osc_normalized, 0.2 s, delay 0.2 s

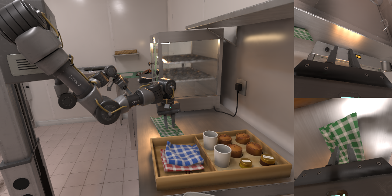R 587 -167 39, 6 -1 -100, -96 26 -6, 24. L 506 232 122, 59 -7 -81, 12 99 0, 33. Base. Camera 207 -911 456, 32 90 -30, 93 -36 -7

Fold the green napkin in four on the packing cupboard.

[-0.028, 0.010, -0.006, -0.004, -0.001, 0.013, 0.63, 0.000, 0.000, 0.000, 0.000, 0.000, 0.000, 0.41, 0.000, 0.000, 0.000]
